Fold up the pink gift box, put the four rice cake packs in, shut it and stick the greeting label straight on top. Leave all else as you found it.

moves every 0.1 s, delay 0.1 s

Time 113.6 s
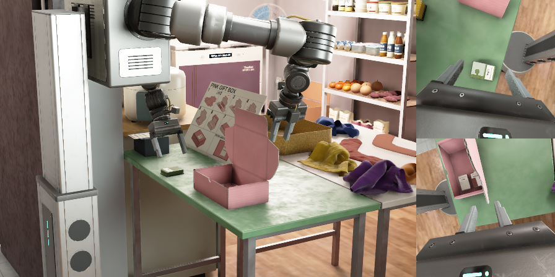C514 R555625728482593531589502545039e566543648 L468663815530585456417500445094e410553851

L500527500
L500522499
L500518499
L500512500
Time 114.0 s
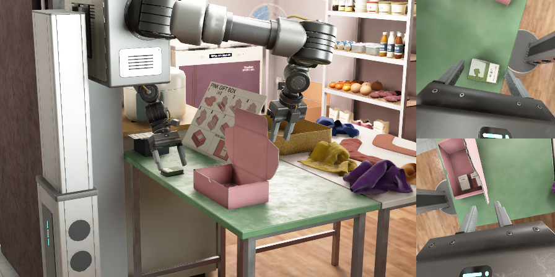C514 R555625728482593531589502545039e566543648 L468674815530585456417500444091e415560849

hold
hold
hold
L499500500500500500497
hold
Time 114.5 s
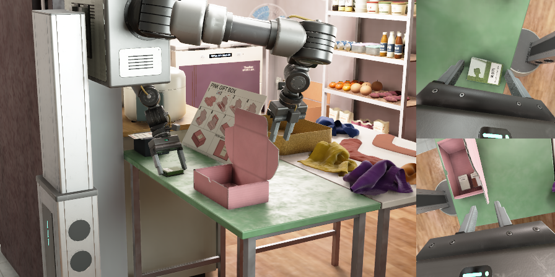C514 R555625728482593531589502545039e566543648 L468677815530585456417500444091e416563848

L500500500
L500499500500500500497
hold
L500500500500500500497
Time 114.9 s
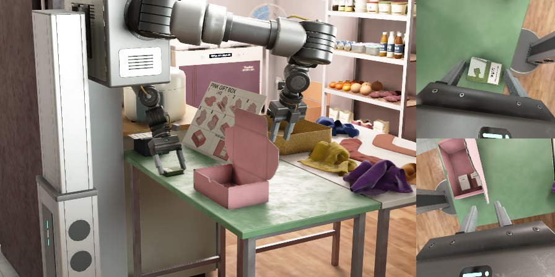C514 R555625728482593531589502545039e566543648 L468677815530585456417500444085e416562848

hold
L500500500500500500497
hold
L500500500500500500497
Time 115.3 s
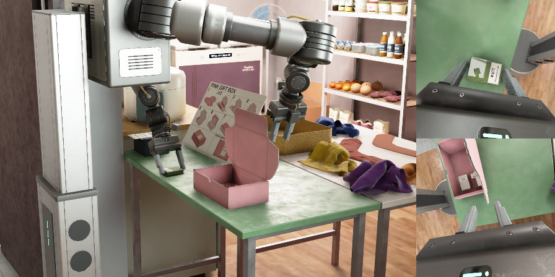C514 R555625728482593531589502545039e566543648 L468677815530585456417500444079e416563848

hold
L500500500500500500497
hold
L500500500500500500497
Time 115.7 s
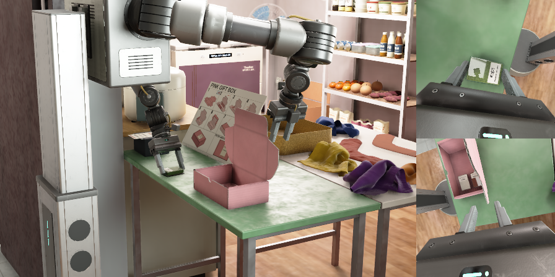C514 R555625728482593531589502545039e566543648 L468677815530585456417500444073e416563848

hold
L500500500500500500497
hold
L500500500500500500497
hold
L500500500500500500497
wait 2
L503491497
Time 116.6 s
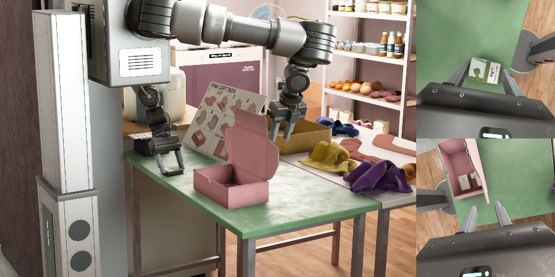C514 R555625728482593531589502545039e566543648 L468677815530585456417500444070e416563848

L507480495
L512468491500500500497
L515461487
L518460483
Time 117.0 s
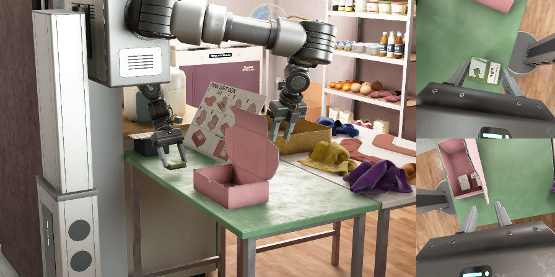C514 R555625728482593531589502545039e566543648 L473666811530585456417500444070e415556850

L519465479501498501500
L522471471502488504500
L525476463504476506500
L528480456505465507500e532507494
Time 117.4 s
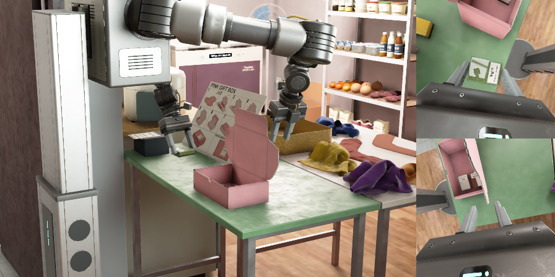C514 R555625728482593531589502545039e566543648 L480654802531587462424498435070e416552851

L530483453505458507500e548516487
L530489458504457504500e556523479
L530496464504460501500e557532470
L532501469503462498500e557538461
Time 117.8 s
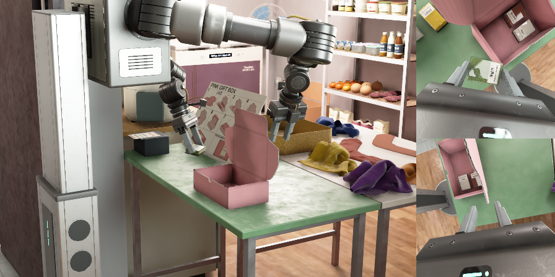C514 R555625728482593531589502545039e565542648 L494648782539591492478500402070e440561843

L537504473502463495500e560537452
L541506476502463494500e565530444
L544508480501465493500
L544511483501469491500
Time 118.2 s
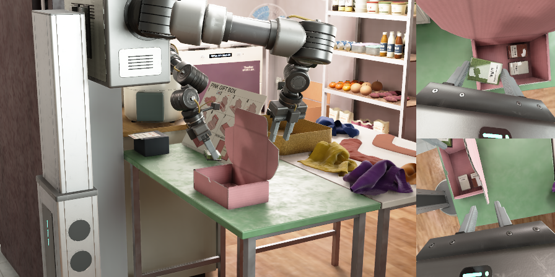C514 R555625728482593531589502545039e566543648 L508650773545588513524502403070e459572828

L534521492501478493500e517523462
L520531501501489497500e503512485
L510537507
L505537507
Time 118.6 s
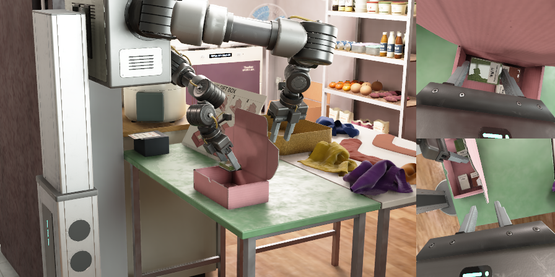C514 R555625728482593531589502545039e566543648 L521659770547585526548500412070e469580811

L502535504
L501530502
L500523502
L499516502500500500516
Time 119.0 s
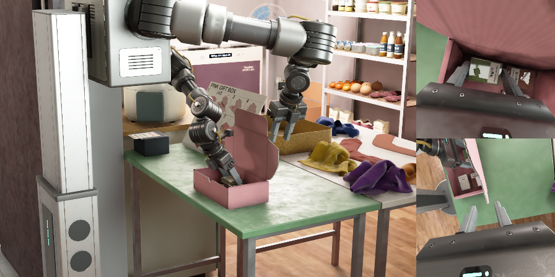C514 R555625728482593531589502545039e565543648 L522673771547585526548500412070e470580809

L498509502
L499504501
hold
L500500500
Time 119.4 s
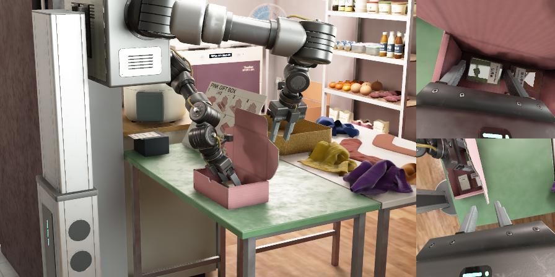C514 R555625728482593531589502545039e565543648 L522676771547585526548500413086e470581808

hold
hold
hold
hold
